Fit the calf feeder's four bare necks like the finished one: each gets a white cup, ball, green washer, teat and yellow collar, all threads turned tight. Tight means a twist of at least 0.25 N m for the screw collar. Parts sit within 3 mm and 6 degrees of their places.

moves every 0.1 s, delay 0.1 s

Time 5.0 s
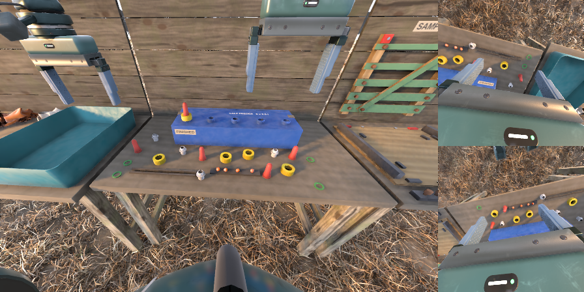C538 R531523320500600500400500506110e586483270 L425536336501600500400501506110e395490266 E503538

hold
R500497500 L500497500
R500491500e500491500 L500491500e500491500
R500482500e500482500 L500483500e500482500
R500476500e500478500 L500476500e500477500
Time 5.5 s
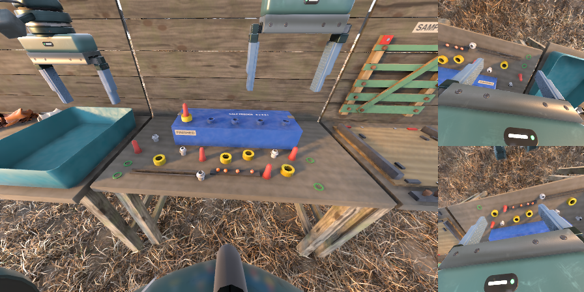C538 R531523320500600500400500506110e586484270 L425535336501600500400501506110e395491266 E503538

R500474500e499478500 L500474500e501477500
R500476500e499478500 L500475500e501478500
R500479500e500479500 L500479500e500479500
R500482500e501480500 L500482500e499480500
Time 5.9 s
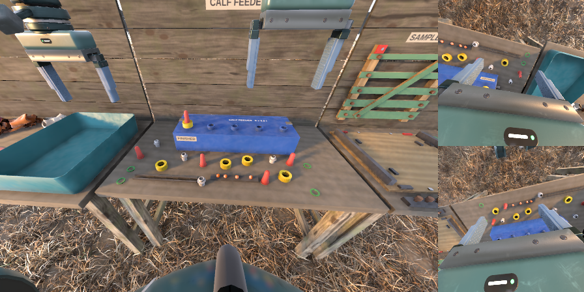C538 R531521320500600500400500506110e585483270 L425534336501600500400501506110e396491266 E503538

R500489500e502483500 L500489500e498483500
hold
hold
hold
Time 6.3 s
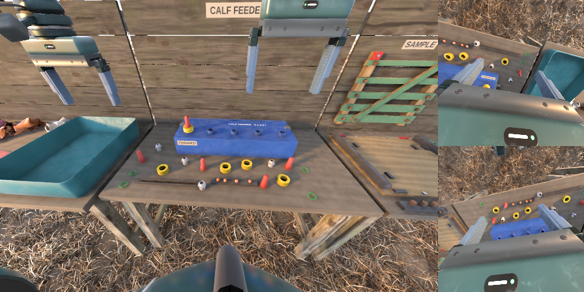C538 R531524320500600500400500505110e586482270 L425536336501600500400501506110e395490266 E503538

hold
hold
hold
L497500499500499500500
L492500497500498501500
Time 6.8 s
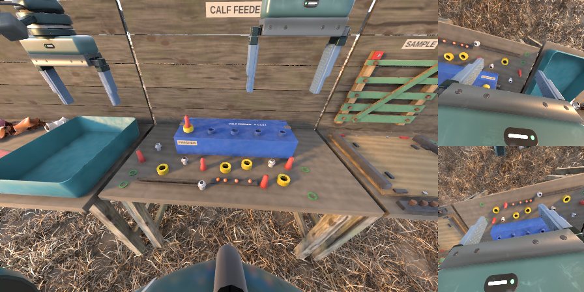C538 R531523320500600500400500506110e586483270 L424536336501600500400501506110e395490266 E503538

L486500494501496501500
L480500492501495501500e492500487
L475501490501493502500e491500484
L471502487501492502500e489503481
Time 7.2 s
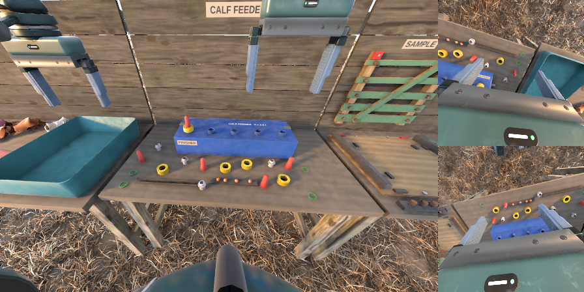C538 R531523320500600500400500505110e586483270 L418536333499600501400499500110e393490263 E503538

L468505483501491502500e486506478
L466507480500490502500e484508476
L465510478500489501500e483510475
L466515476500489500500e483513473
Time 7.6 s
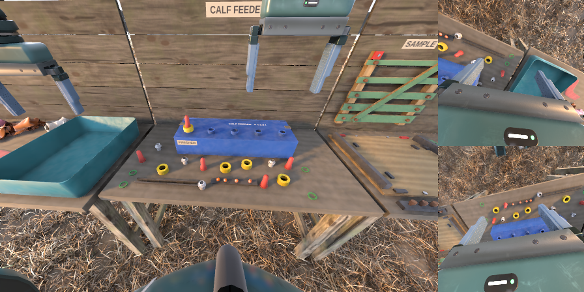C538 R531523320500600500400500505110e586483270 L403538325496600502401496486110e386493254 E503538

L468519475499490499500e482517473
L472523474498491499500e482521475
L477528475498492498500e482525477
L484532476498493497500e483528479
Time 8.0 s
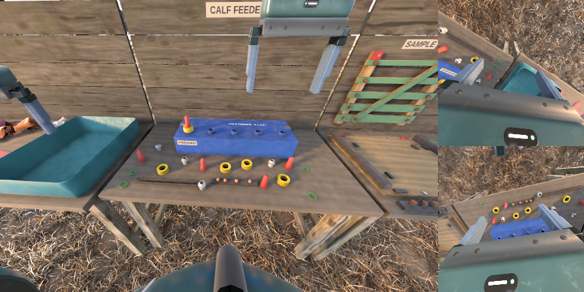C538 R531523320500600500400500506110e586483270 L390547314497600500404498471110e378500242 E503538

L491535479497495497500e485529483
L498537482497497496500e486532488
L505537485497498496500e487534492
L513536489498501496500e489535497
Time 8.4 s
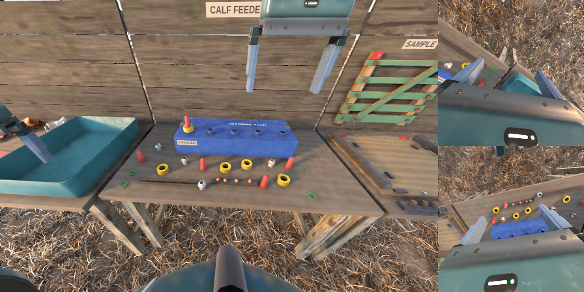C538 R531523320500600500400500506110e586483270 L387563306504600497407502465110e371514234 E503538

L519535493498503496500e491534503
L524532496498505497500e492535507
L528528498499507498500e494532510
L531524501500508499500e496529515
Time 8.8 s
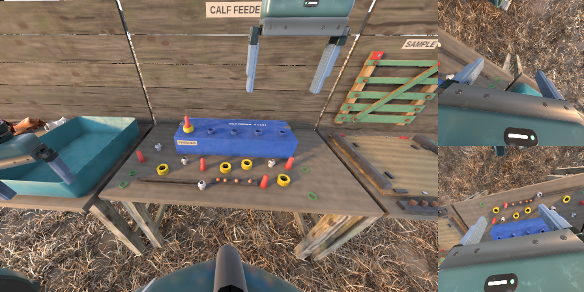C538 R531523320500600500400500506110e586483270 L396577303508599494405506470110e367529235 E503538

L532520502500509499500e497524518
L532517502501509500500e500519519
L531513502502509501500e501516520
L529510502502510502500e502514521
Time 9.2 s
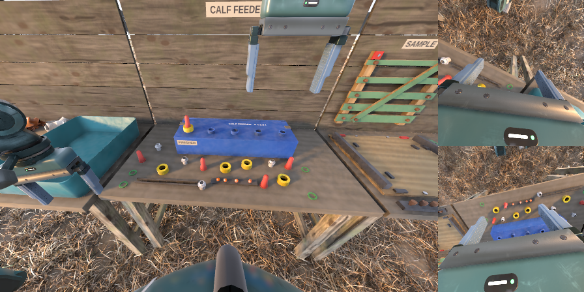C538 R531523320500600500400500506110e586482270 L410586303508600494402507482110e366539242 E503538

Re501499500 L527507502502510502500e503509520
L524506502502509502500e502506518
L521503502503508502500e502503518
L517503500503507503500e503502514
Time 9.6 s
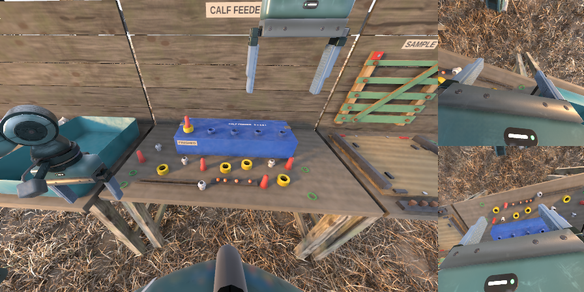C538 R531524320500600500400500506110e586483270 L421589304504600496400504497110e368544251 E503538

L514501500502505502500e503501513
L511501500502504502500e502499510
L507501500502503501500
L504500500501502500500
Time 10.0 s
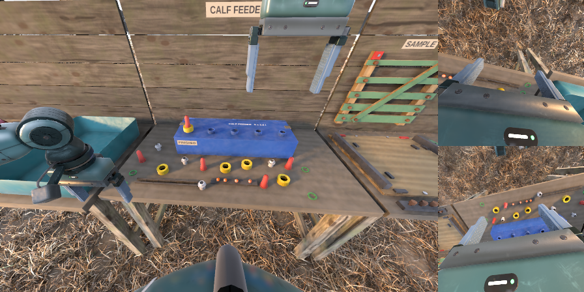C538 R531523320500600500400500506110e586483270 L427589304500600500400500504110e369544256 E503538

L502500500500501500500
hold
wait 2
R499500500
R497501500500501502500
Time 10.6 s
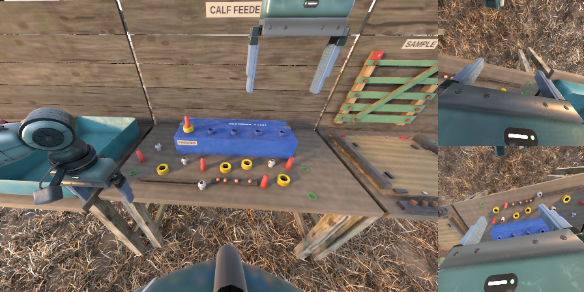C538 R531523320500600500400500506110e586483270 L427589304500600500400500506110e369544257 E503538

R493503500499502505500
R489504499498504508500
R484505498497506511500
R479505498496507514500
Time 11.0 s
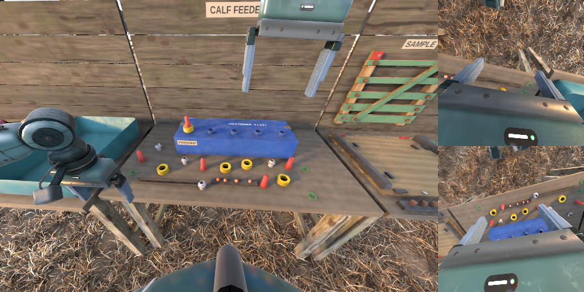C538 R528524320493600499401493509110e587484271 L427589304500600500400500506110e369544257 E503538

R475505497495509517500
R472502497493512519500
R469499496491514522500
R467495495488516524500
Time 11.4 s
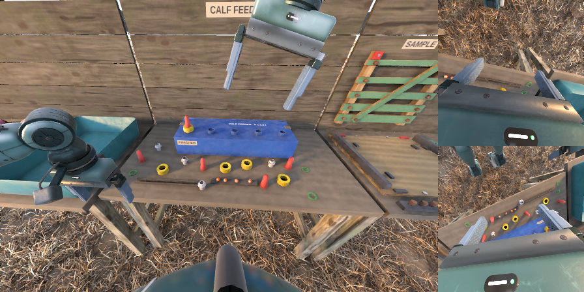C538 R518526319469595494407471524110e591488274 L427589304500600500400500506110e369544257 E503538

R466489496484518526500
R468483498481520527500
R470477500477522529500
R474472504472524530500
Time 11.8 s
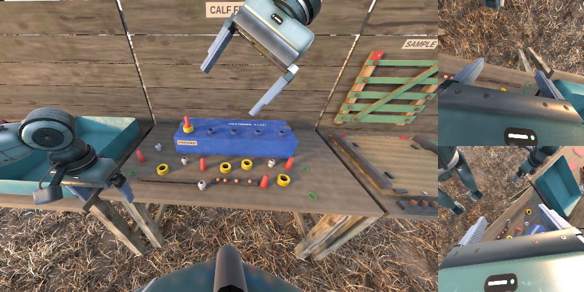C538 R503522317434574489434449555110e597494276 L427589304500600500400500506110e369544257 E503538

R481467509468525530500
R489464516464525530500
R498463523460525531500
R507466530456525531500e520528501
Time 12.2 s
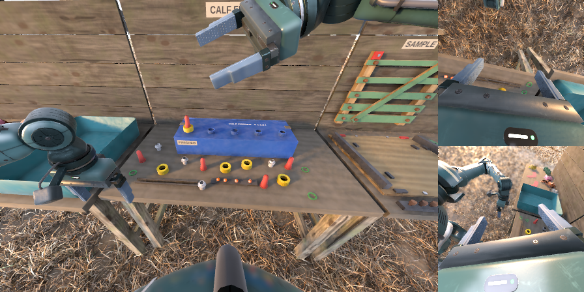C538 R495508321406532494483466592110e604503278 L427589304500600500400500506110e369544257 E503538

R517471537452525531500e520529499
R527480542450524532500
R536491546449523532500
R543503547447522532500
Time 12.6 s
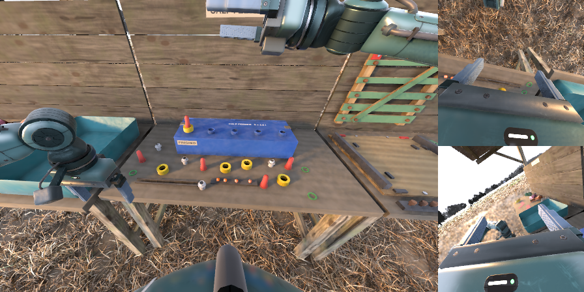C538 R500497334402495519517526595110e612515277 L427590304500600500400500506110e369544257 E503538

R548516546446521532500
R552531542446521532500
R555544535447522532500e516526487
R555556526448523531500
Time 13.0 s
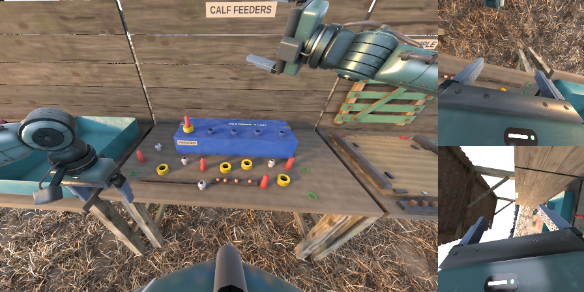C538 R519500353422483560510592539110e620525273 L427590304500600500400500506110e369544257 E503538

R552564515450524529500
R550570503451525528500
R547573491452525526500e511517483
R543573480455525522500e510516483
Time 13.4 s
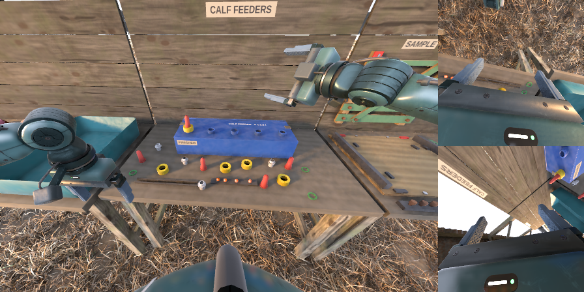C538 R545529362455517587459583463110e626534266 L427589304500600500400500506110e369544257 E503538

R538571469457525519500e509512482
R534566460459526516500e509511482
R530560453462525512500e507509483
R527552449465524509500e507506484
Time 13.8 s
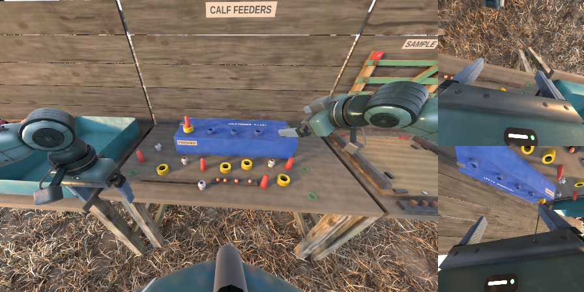C538 R562560349475561575421532448110e630541258 L427590304500600500400500506110e369544257 E503538

R524544447467523506500e504505485
R521537446470521504500e504505485
R519529448473519502500e503503487
R517523451475517500500e503504488
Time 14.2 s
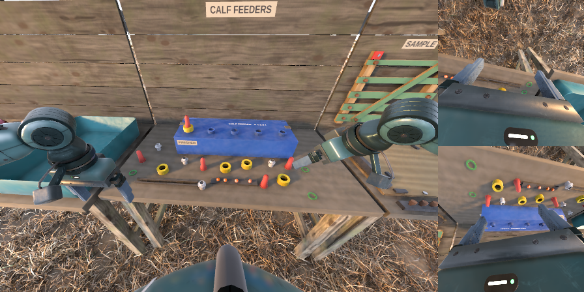C538 R573580326488588545404501471110e633543250 L427589304500600500400500506110e369544257 E503538

R514517455478515498500
R512512460482513497500
R511509466485510497500
R509506473487508498500
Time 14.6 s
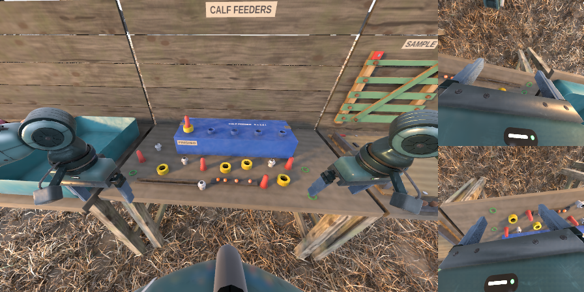C538 R579587306496599516400497495110e634544245 L427589304500600500400500506110e369544257 E503538

R506503479490506498500
R504502485493504498500
R503501492
R501500497499501500500
